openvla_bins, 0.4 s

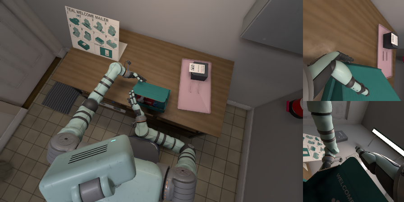R -84 -18 859, 7 -78 62, -34 -60 -72, 25, tips 47 87 62, 22 120 82, 3 128 86. L -56 -142 982, 84 55 -2, -16 20 -97, 81, tips 12 11 103, 18 -86 105, 3 -89 105. Base. Camera 1797, 1 -32 -95

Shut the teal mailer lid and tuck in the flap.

131 126 134 128 128 128 79 128 128 128 128 128 128 128 128 128 128 129 128 132 128 128 255 128 128 128 128 128 128 128 128 128 128 128 128
